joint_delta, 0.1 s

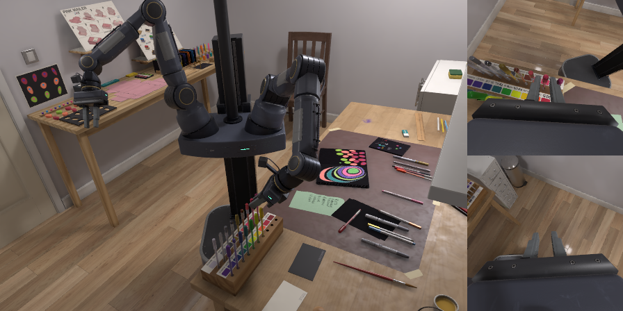R joints 46 -13 -12 113 27 48 -79, 313 -480 347, 60 2 -80, 3 -100 0, 24. L joints 6 59 -1 68 21 72 -124, 544 108 148, -24 -65 -72, -94 35 0, 18. Torso joints 538. Base. Camera 1366 161 820, -85 -11 -51, -7 99 -10

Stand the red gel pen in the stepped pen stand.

L502494499495494511497507 B500500500
